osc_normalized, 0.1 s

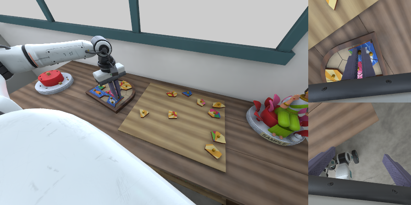R 320 -365 184, 0 0 -100, -42 -91 0, 128. L 380 462 69, 0 0 -100, -98 19 0, 10. Base. Head 36 47. Camera 135 46 495, 55 40 -73, 58 -81 0

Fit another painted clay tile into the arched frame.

[0.000, 0.000, 0.000, 0.000, 0.000, 0.000, -1.00, -0.004, 0.006, -0.004, 0.000, 0.000, -0.028, 0.90, 0.000, 0.000, 0.000, 0.000, 0.000]
